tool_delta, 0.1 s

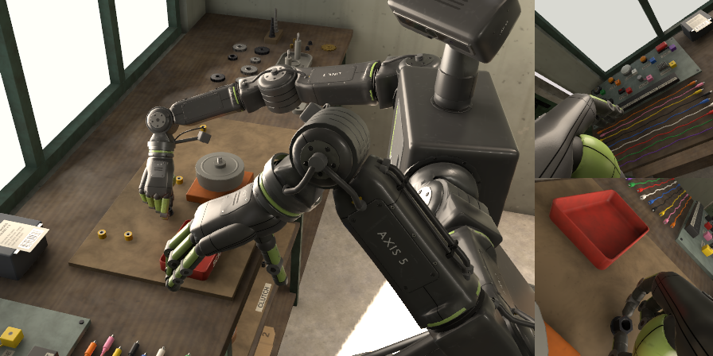R -231 960 1157, 0 100 1, -7 1 -100, 10, tips 18 29 106, 19 64 108, 6 45 63, -10 43 55, -22 42 51. L -38 519 519, 0 100 0, 99 0 -12, 96, tips 15 12 123, 21 -106 124, 4 -106 125, -13 -107 122, -28 -104 102. Base. Camera 976, 1 59 81, 100 -1 0

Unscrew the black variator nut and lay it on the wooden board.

R500500500500500500508t499495501i499506500m500499505r500499504l500498503 L500500500 B500500500
